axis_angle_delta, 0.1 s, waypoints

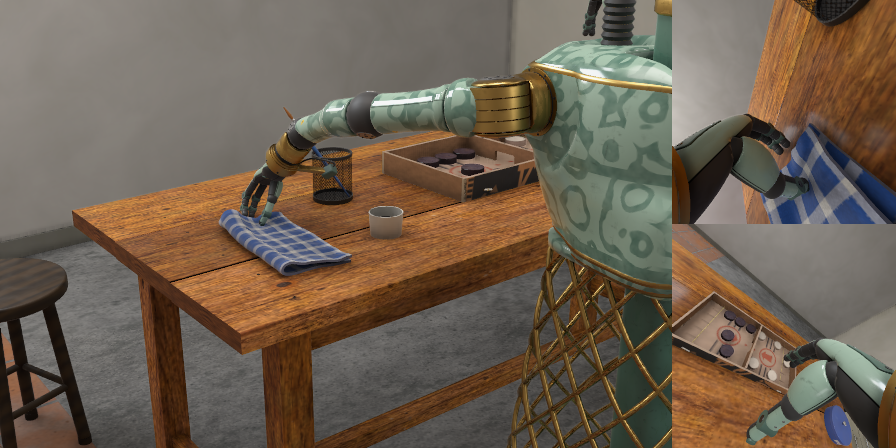R 369 -261 325, 0 0 -100, 98 -17 0, 81, tips 13 -10 103, 18 89 104, 3 90 105. L 563 370 16, -7 40 -91, -100 -8 5, 44, tips 12 -11 105, 17 -67 106, 3 -68 106. Camera -924 923 580, 84 -41 -35, -44 -90 -2

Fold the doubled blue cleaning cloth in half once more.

right position: 0.1 0.1 0.0
left position: -0.1 0.0 -0.2; rotation: -0.52 0.85 -0.09 0.2; gripper: 3.7; thumb: 0.0 -0.5 0.0; index: 0.0 0.5 0.0; middle: 0.0 0.5 0.0
